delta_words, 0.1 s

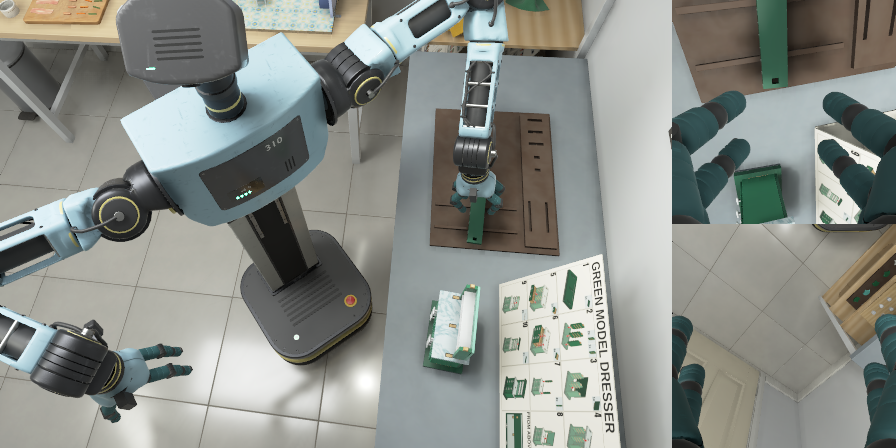R -378 823 97, 0 100 0, 83 0 55, 112, tips 19 -66 131, 19 66 131, -19 66 131, -19 -66 131. L 261 1069 535, 22 97 -4, 95 -22 -23, 48, tips 19 32 131, 19 -32 131, -19 -32 131, -19 32 131. Base. Camera 1261, -7 91 42, 100 7 0

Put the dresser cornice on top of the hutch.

R right 0 tipaway 0i500500500m500500500 L right 25 down 31 away 49 tipaway 2 ccw 1 tipleft 9 close 1i500500500m500500500r500500500 B500500500
